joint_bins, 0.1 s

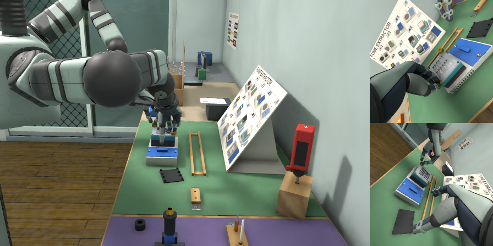R joints 138 76 45 135 48 0 -75, 394 -226 130, 1 1 -100, 72 69 1, 81, tips 13 -10 103, 20 90 104, 5 90 105, -8 34 55. L joints 130 4 45 118 26 17 -17, 445 -25 97, 0 0 -100, -83 57 0, 3, tips 13 -31 104, 20 -47 105, 5 -47 105, -8 -34 55. Torso joints 714. Base. Camera -9 -966 495, 49 79 -36, 85 -52 3

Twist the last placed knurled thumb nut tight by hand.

128 129 128 128 128 128 128 255 128 128 128 128 128 128 128 128 128 128 128 128 128 111 137 120 159 116 179 11 128 128 128 128 128 128 128 128 128 128 128 128 128 128 128 128
